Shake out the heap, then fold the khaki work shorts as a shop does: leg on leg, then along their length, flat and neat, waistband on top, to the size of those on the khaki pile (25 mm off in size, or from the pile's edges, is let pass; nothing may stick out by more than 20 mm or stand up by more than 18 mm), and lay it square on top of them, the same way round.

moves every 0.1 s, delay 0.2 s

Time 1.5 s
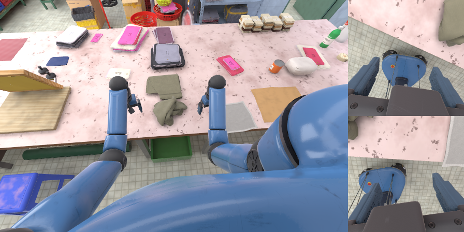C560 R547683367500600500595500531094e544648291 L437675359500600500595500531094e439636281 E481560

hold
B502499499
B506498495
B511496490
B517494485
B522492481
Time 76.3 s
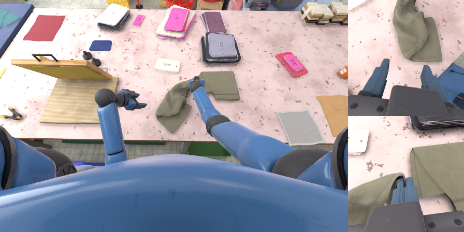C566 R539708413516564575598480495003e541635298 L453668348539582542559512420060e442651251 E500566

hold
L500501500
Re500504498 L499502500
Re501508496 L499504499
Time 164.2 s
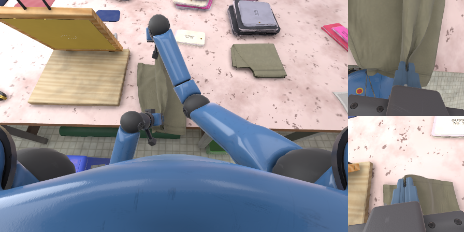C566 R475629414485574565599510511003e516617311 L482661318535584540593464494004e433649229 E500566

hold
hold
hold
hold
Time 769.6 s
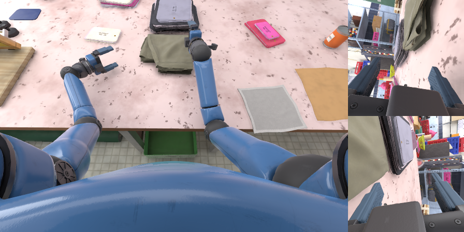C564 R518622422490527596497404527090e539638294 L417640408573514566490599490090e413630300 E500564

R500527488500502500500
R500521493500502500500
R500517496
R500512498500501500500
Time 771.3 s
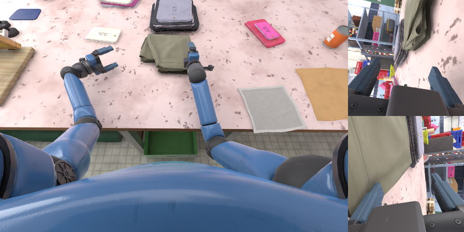C564 R519639414494527596499404527090e541644282 L417640408573514566490599490090e413630300 E500564

R503500498
hold
R500499499
hold
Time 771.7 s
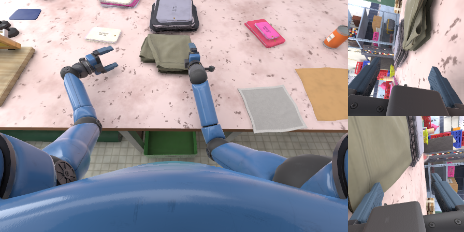C564 R520640413494527596499404527090e541644281 L417640408573514566490599490090e413630300 E500564

hold
R500500500
hold
R500499500
R500495500
R500489500
R499483502
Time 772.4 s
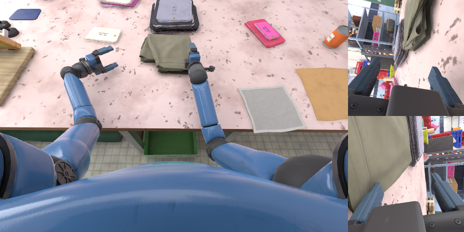C564 R520639413494527596498404527090e541644281 L417640408573514566490599490090e413630300 E500564

R497478506500499500500
R492477513
R488478520500499500500
R485486523500498500500
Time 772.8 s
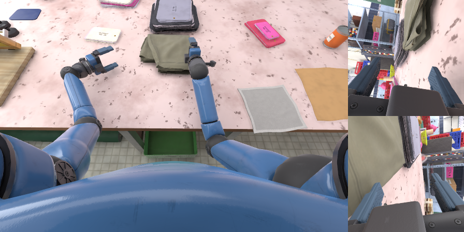C564 R518630416493527596498404527090e540642287 L417640408573514566490599490090e413630300 E500564

R485494523500498500500
R484498525
R483498527500499500500
R483498528500498500500
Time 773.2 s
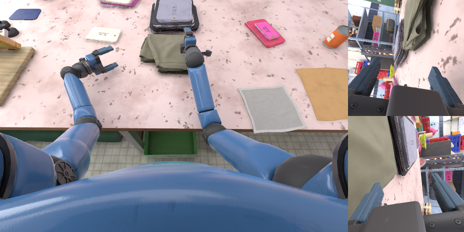C564 R511626427491527596498404527090e536635297 L417640408573514566490599490090e413630300 E500564

R482499528500498500500
R482499528500498500500
R483500528500498500500
R484503528
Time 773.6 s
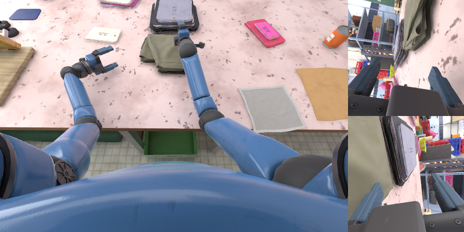C564 R504626440488527596497404527090e532625308 L417640408573514566490599490090e413630299 E500564

R485506526
R489512519
R495516511
R499516505
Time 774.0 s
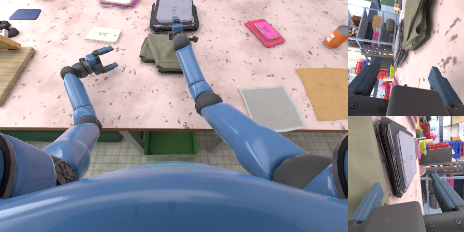C564 R498629451488527595496404527090e528613318 L417640408573514566490599490090e413630299 E500564

R500513501
R500510500
R500508500
R500506500
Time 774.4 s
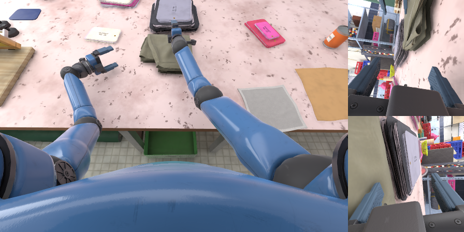C564 R497635452488527595497404527090e527609320 L417640408573514566490599490090e413630299 E500564

R500505499
R500504499
hold
hold
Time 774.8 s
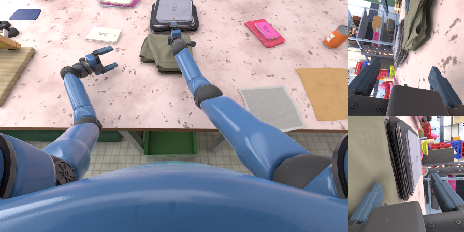C564 R497637452488527595497404527089e527609321 L417640408573514566490599490090e413630300 E500564

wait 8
R500501500
R500502500
hold
R500501500
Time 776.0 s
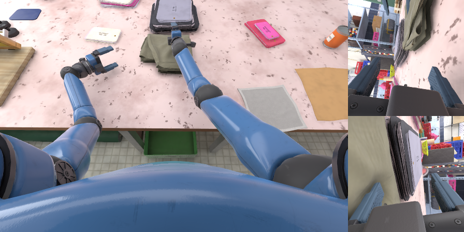C564 R497637452488527595497404527089e527609321 L417640408573514566490599490090e413630300 E500564

R501497500
R501491500
R503483502
R506478504
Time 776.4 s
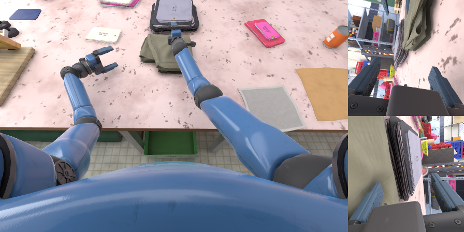C564 R497636452488527595496404527090e527610320 L417640408573514566490599490090e413630299 E500564

R517483510500501500500
R526492516500503500500
R521504513
R511513507
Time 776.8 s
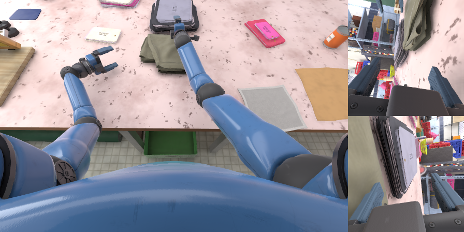C564 R504629457490527596497404527090e530606323 L417640408573514566490599490090e413630300 E500564

R505516502
R503514500
R503511499500501500500
R501509499
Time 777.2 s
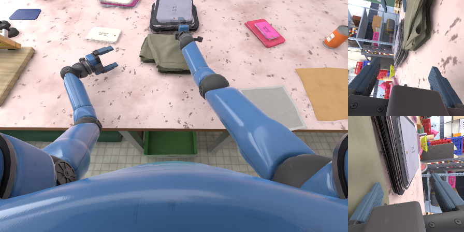C564 R508635458490527596497404527090e531601326 L417640408573514566490599490090e413630300 E500564

R500506500500500500500
hold
hold
R501502500
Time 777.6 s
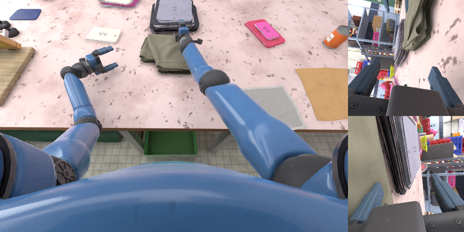C564 R508637459490527596497404527089e531598328 L417640409573514566490599490090e413630300 E500564

R502497500
R502492499e502514493 Le500499500
R501484497e503530487
R500481492e502533484
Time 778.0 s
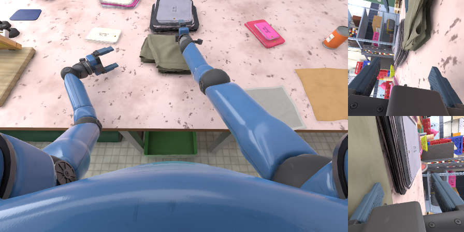C564 R508636459491527596498404527090e531600327 L417640408573514566490599490090e413630300 E500564

R499482481500500500500
R499492470500501500500
R500500471
R501509483501501500500
